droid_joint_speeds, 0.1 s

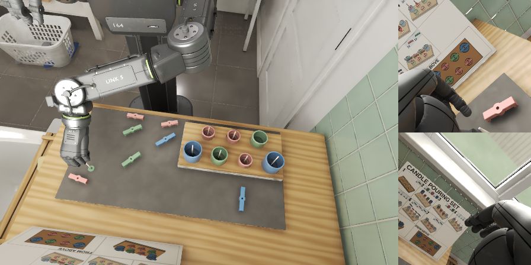R joints 162 5 -126 71 123 -81 61, 492 -27 508, 10 -5 -99, 97 -23 11, 81, tips 13 -10 103, 18 89 104, 3 90 105, -11 90 102, -24 88 86. L joints 96 -1 -104 79 57 -67 83, 567 -130 97, 7 -1 -100, -98 17 -7, 9, tips 13 -24 105, 13 -54 105, 6 -37 63, -8 -33 55, -18 -33 50. Torso joints 704. Base. Camera 822 157 713, -48 7 -87, 3 100 6

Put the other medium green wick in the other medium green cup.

[0.00, 0.00, 0.00, 0.00, 0.00, 0.00, 0.00, 0.00, 0.000, 0.000, 0.000, 0.000, 0.000, 0.000, 0.000, 0.000, 0.000, 0.000, 0.000, 0.000, 0.000, 0.000, 0.000, -0.05, 0.01, -0.04, 0.02, -0.06, 0.03, 0.05, 0.88, 0.000, 0.000, 0.000, 0.000, 0.000, 0.000, 0.000, 0.000, 0.000, 0.000, 0.000, 0.000, 0.000, 0.000, 0.000, 0.000, 0.000, 0.000, 0.00]
